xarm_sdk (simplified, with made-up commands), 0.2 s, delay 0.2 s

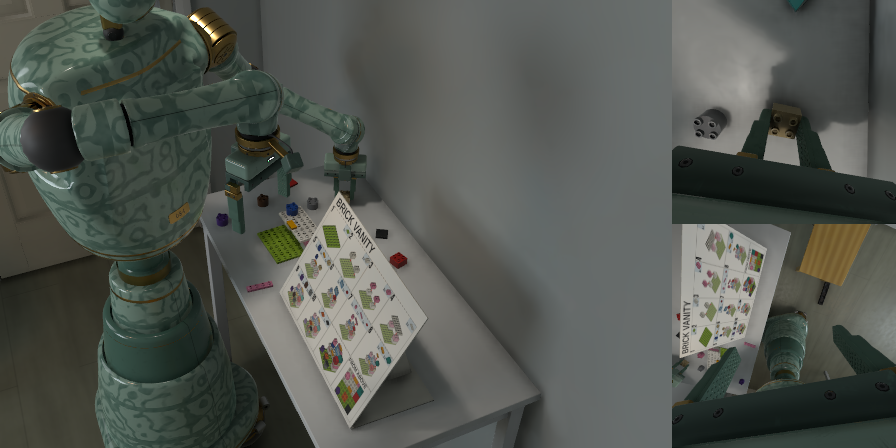R 465 -102 511, 0 0 -100, 0 -100 0, 110. L 211 543 27, -1 0 -100, 86 52 -1, 30. Base. Camera 1122 -869 1302, -43 64 -63, 83 56 2
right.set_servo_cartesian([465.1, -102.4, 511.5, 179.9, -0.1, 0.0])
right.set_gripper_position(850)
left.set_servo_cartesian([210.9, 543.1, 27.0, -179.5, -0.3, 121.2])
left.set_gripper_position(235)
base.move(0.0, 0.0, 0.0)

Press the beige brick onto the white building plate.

right.set_servo_cartesian([464.8, -102.7, 511.6, 179.9, -0.1, 0.0])
left.set_servo_cartesian([224.5, 481.7, 65.3, -179.7, -0.4, 103.6])
left.set_gripper_position(3)
base.move(0.0, 0.2, 0.0)
